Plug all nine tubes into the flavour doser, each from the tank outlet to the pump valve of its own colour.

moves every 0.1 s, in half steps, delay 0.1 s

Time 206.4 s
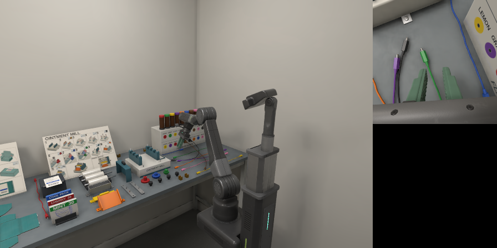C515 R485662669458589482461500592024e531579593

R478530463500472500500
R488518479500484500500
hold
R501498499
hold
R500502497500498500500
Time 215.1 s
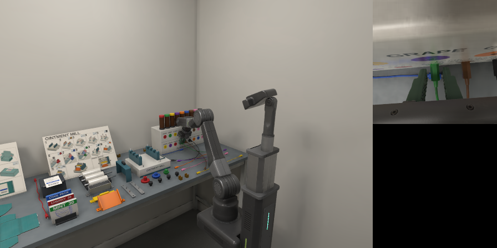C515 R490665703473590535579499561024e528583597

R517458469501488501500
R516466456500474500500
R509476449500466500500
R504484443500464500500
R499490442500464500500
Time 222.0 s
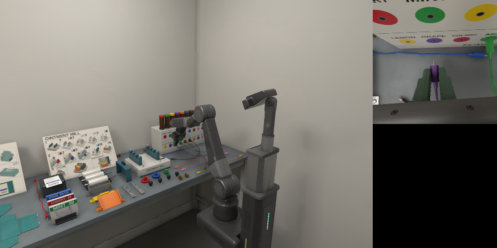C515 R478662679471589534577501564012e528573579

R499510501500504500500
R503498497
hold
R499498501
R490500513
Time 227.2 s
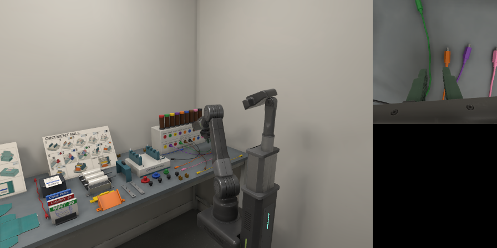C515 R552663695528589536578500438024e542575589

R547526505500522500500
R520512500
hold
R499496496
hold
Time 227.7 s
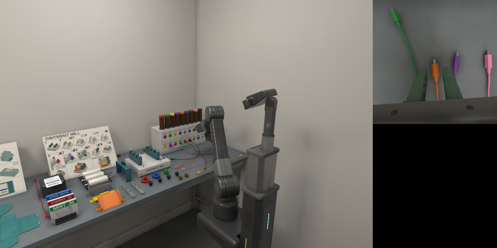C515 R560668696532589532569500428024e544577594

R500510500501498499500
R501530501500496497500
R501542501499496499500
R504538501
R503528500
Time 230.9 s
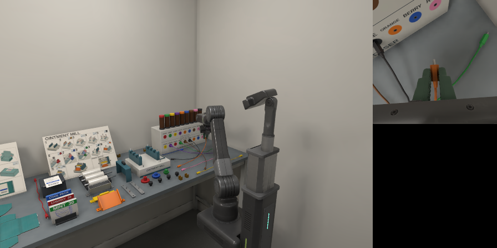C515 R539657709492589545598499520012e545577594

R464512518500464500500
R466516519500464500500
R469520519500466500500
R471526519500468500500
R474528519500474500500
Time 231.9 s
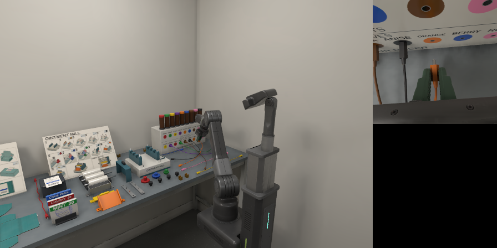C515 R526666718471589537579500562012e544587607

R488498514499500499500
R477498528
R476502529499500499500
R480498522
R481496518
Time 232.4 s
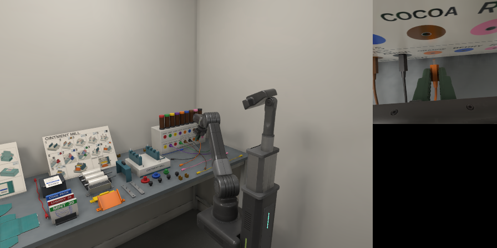C515 R523666723472589535579500562012e541592611

R481496521
R477498528
R476500529
R478500527
R483498522
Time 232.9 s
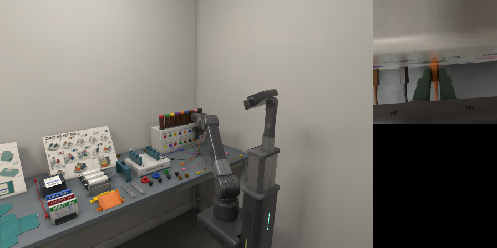C515 R520666726474591532579501562012e539598616

R491498511
R500498500507502502500
R503498497
R500498497
hold
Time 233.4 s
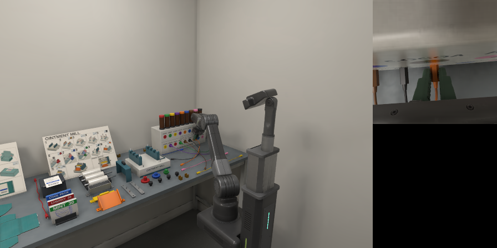C515 R520666726474590534579500561012e539595615

hold
R493498507503500503500
R487498513
R483498520
R480498525506500503500
R480498525
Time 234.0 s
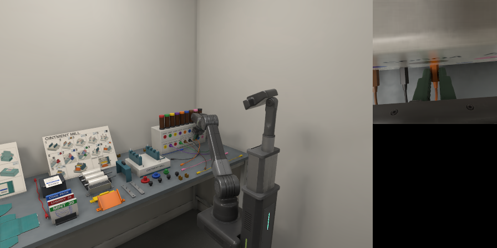C515 R520666726474591533579501562012e539597616

hold
hold
R481498524
hold
hold
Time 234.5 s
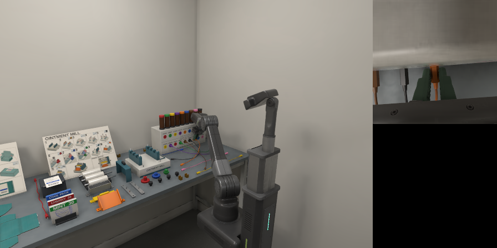C515 R520666726474591532579501562012e539598617

R493498510508500503500
R501498499
R501498496506500503500
hold
hold
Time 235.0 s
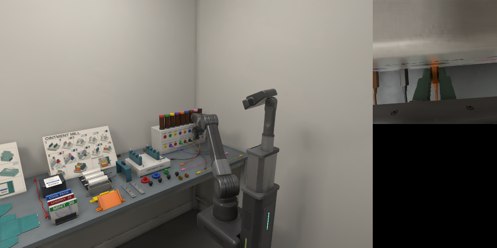C515 R519666727474590534579500562012e539596615

R500498497501500501512
hold
hold
hold
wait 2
R503486492
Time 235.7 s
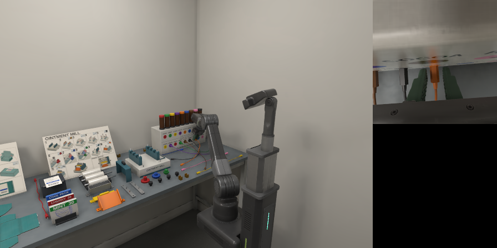C515 R520666726473590535579500561024e539595614

R510466485
R522456473500508500500
R532462467500522500500
R539472462500532500500
R543482461500536500500
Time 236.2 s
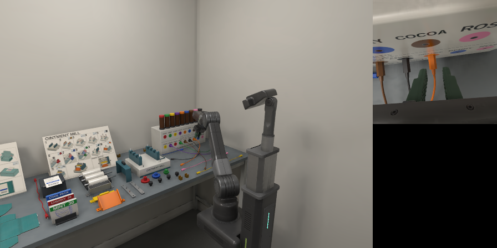C515 R525659722476590537584500555024e542589608

R547488460500536500500
R547492460500536500500
R549494458500536500500
R550498460501536499500
R550498460501536499500
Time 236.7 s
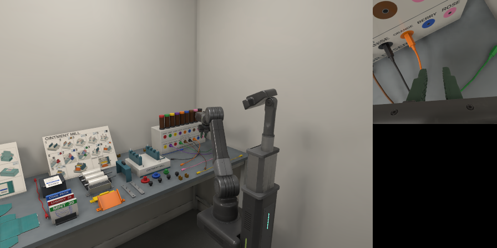C515 R538656711489590543597500523024e545579596

R550500460500536500500
R551500461500536500500
R551502461500536500500
R550504460499534499500
R550504460499534499500
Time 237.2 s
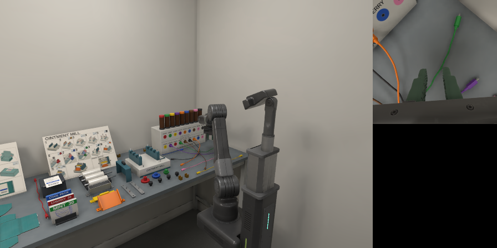C515 R552656701505589544599500488024e548573587

R549506458500536500500
R549508458501536499500
R550512460501536499500
R550514460500536500500
R547518460500536500500
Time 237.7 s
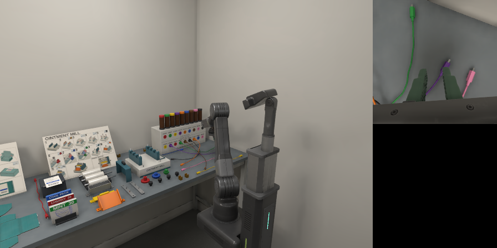C515 R566659690520589540590500456024e550570582

R546522461500536500500
R544528462500534500500
R540532464499530499500
R529526472499522499500
R514512486
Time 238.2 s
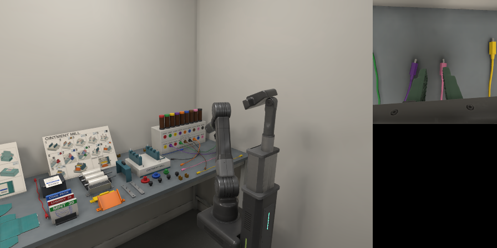C515 R579666680532589531571500429024e553570581

R503502494501502499500
hold
hold
R501520501501506501500
R503540503501512501500
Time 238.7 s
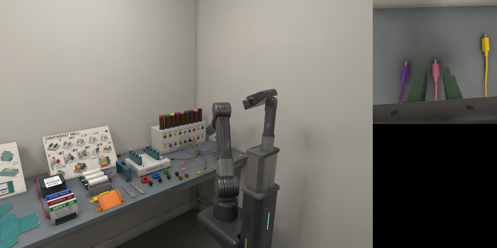C515 R580668678534589530567500426024e553570581

R504544501500510500500
R503534500
R503524500
R501516499
hold
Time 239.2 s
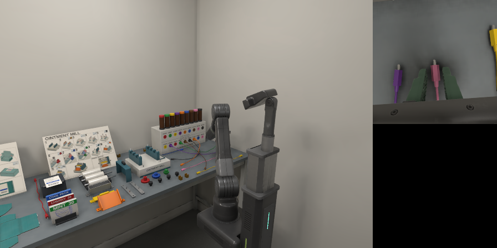C515 R581678679535589528562500422024e553573588

hold
R499498499500500500476
hold
hold
hold
hold
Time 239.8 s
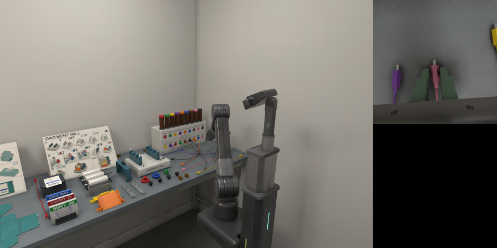C515 R581679679535589528562500422012e553573589

hold
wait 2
R494474508500490500500
R488448520500478500500
R484442524500470500500
R484450527501466499500
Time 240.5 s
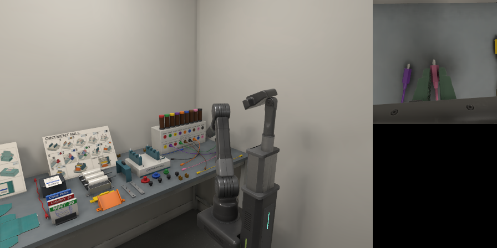C515 R580672682532589532571500429012e553572586

R481454529503466500500
R480456531501466501500
R478460535500464500500
R475466538500464500500
R474472542500464500500
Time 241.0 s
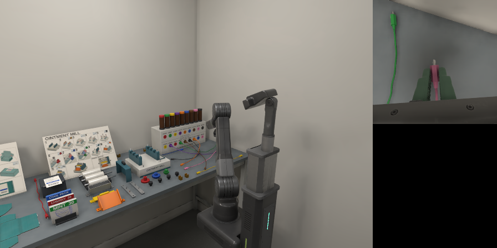C515 R574661692519589541590500457012e553571584

R472476543500464500500
R471482545500466500500
R468486545500466500500
R468494545501464501500
R468498545501464501500
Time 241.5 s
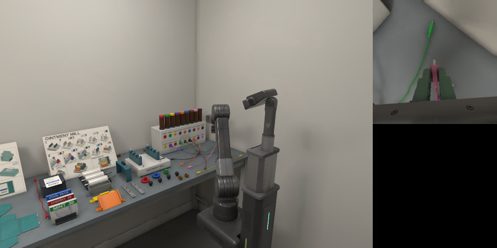C515 R566656705504589545599500490012e553574590

R471500545501464499500
R468502545501464499500
R468504545501466501500
R468506542501466501500
R470508541500464500500
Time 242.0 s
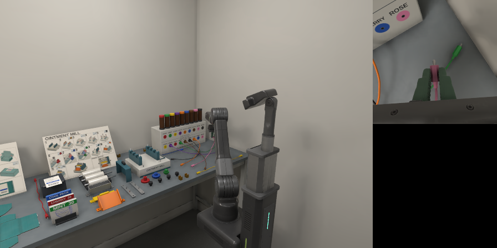C515 R557657718489589544597500524012e553582601

R470510541500464500500
R470516541500464500500
R470518538500466500500
R468524536501470501500
R473528532501476501500
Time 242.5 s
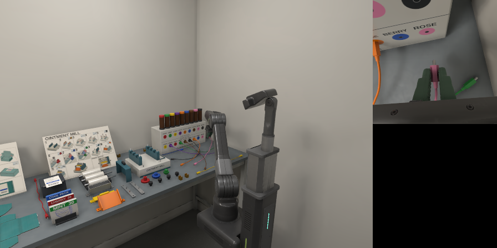C515 R549662730475589538584500555012e553594615

R484520518500486500500
R494504503
hold
hold
hold
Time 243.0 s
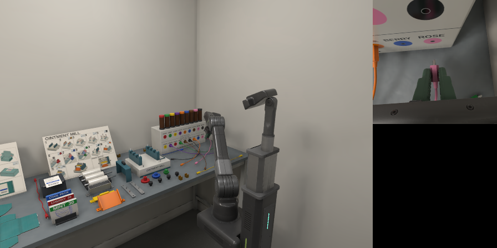C515 R546665733472589535579501562012e552601621

R488500514501502499500
R478500527
R477502525
R481498521
R481494521
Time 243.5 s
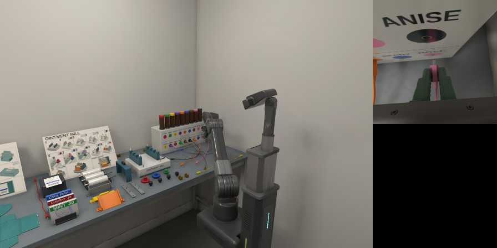C515 R542666739473589536579500561012e550606624

R481496521
R478498527504500501500
R477500528
R480500525
R484498521
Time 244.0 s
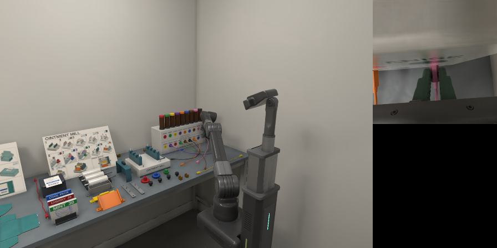C515 R540666742473590533579501561012e548614630

R494498508507500502500
R503498497506500500500
R503498494
hold
hold
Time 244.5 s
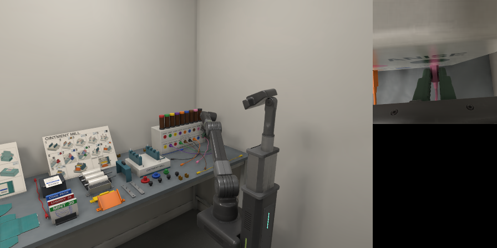C515 R539666742474590535579499561012e548611628

R499498496500500500512
hold
hold
hold
R501492496501500501520
R509476489
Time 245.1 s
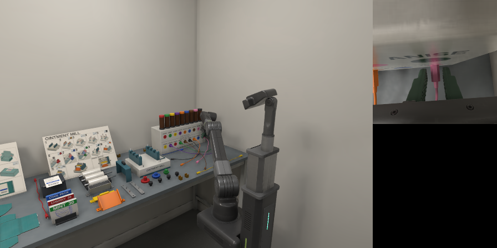C515 R539666741474590535579499561024e548611628

R515460475500498500500
R511458442500490500500
R501462415500482500500
R479464404500478500500
R455468407500476500500
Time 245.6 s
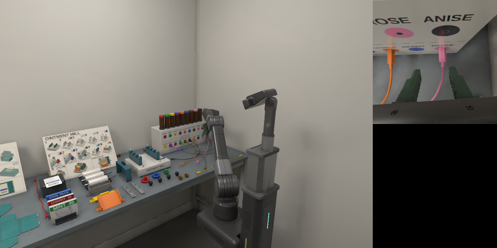C515 R541656727470590533573499568044e550592613

R435470418500476500500
R423472430499476499500
R413476436499476499500
R409476441499476501500
R410476442499478501500
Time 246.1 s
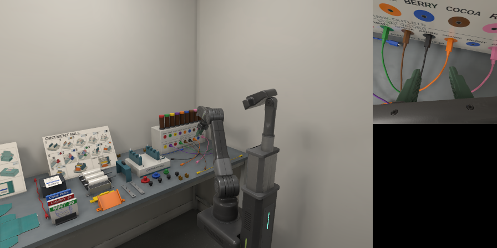C515 R521649707464590525555499583044e544581599

R410476442500478500500
R409476444500476500500
R409476444500476500500
R409478444499476501500
R409476444499476501500
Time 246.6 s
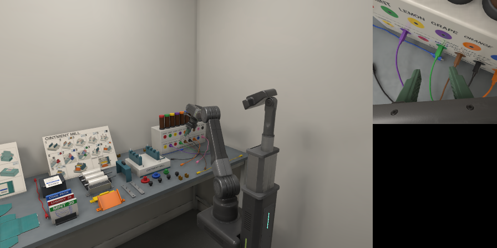C515 R498644693459590517538499593044e537577592

R410476445501478501500
R409476444501478501500
R410476442500476500500
R412478444500476500500
R410478445499476501500
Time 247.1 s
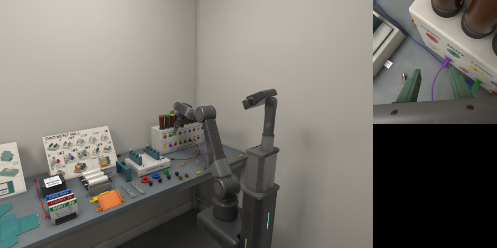C515 R473638678456590508516499599044e529576586

R410476445499476501500
R412478444500478500500
R412480444501478501500
R410486445500476503500
R410496448499476501500
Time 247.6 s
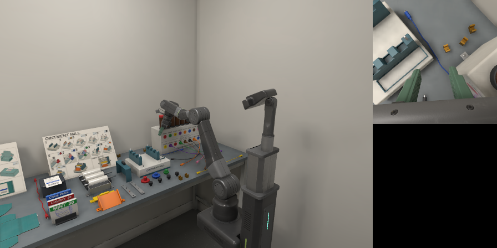C515 R447632663455589498494499600044e519578583

R409512452500476500500
R410528456500476500500
R416546465499478501500
R423560472500478503500
R431572478500476503500
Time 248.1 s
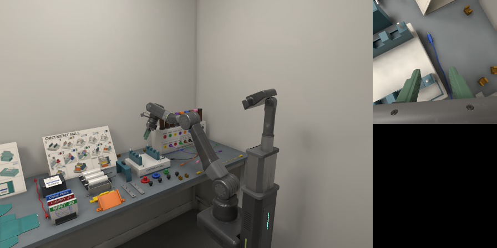C515 R420640650457589486469500595044e502588585

R437578484500476500500
R441580488500478500500
R445580486500478503500
R453570489500480503500
R461558491500484500500
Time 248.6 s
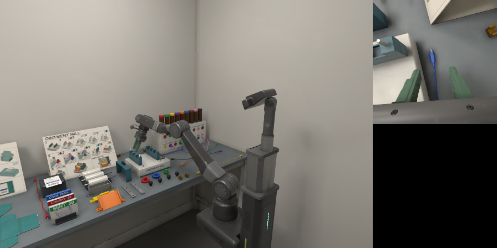C515 R404660646460589478451500587044e490601590

R477532494500492500500
hold
hold
R503498500
hold
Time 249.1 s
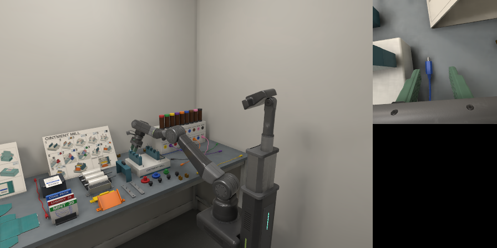C515 R398668645462589475444500583044e485609592

hold
R503498500
R504498501
hold
hold
hold
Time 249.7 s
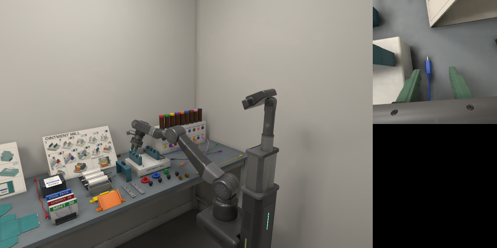C515 R398668645462589475444500583044e485609592

R499520487500500500486
R495542477
R495544480
R496534490
R499524496
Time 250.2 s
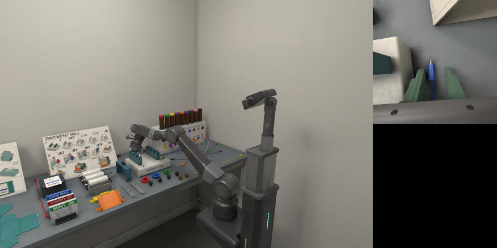C515 R397676642462589475444500583030e484609590

R501516499
R503506500
hold
R503500500500500500470
hold
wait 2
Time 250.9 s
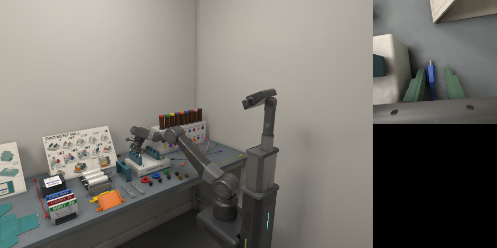C515 R397679642462589475444500583030e484610591

hold
hold
R501500499
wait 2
R506458503500504500500
R508414506500510500500
R510390507500512503500
